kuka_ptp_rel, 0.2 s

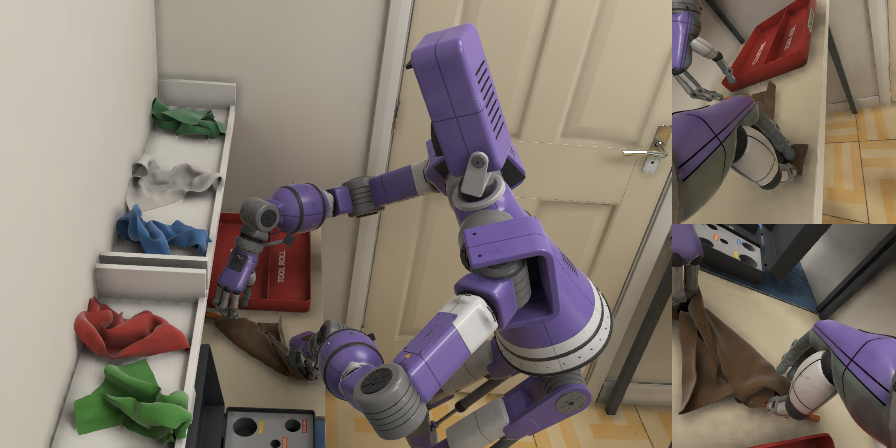R joints 72 29 -44 87 64 -68 -28, 558 -77 61, 0 0 -100, 46 89 0, 31, tips 15 24 125, 21 70 126, 4 70 125, -13 70 122. L joints 100 50 -110 122 35 -35 38, 391 63 16, 0 0 -100, -53 85 0, 6, tips 15 -35 124, 21 -55 125, 4 -57 125, -13 -51 122. Torso joints 376. Base. Camera 472 1266 1305, -7 -80 -59, -100 1 9

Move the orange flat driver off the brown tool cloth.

R: PTP_REL {A1 -0.14, A2 -0.14, A3 -0.21, A4 -0.21, A5 0.42, A6 0.07, A7 -1.08}
R: GRIP(31.2)
L: GRIP(6.3)
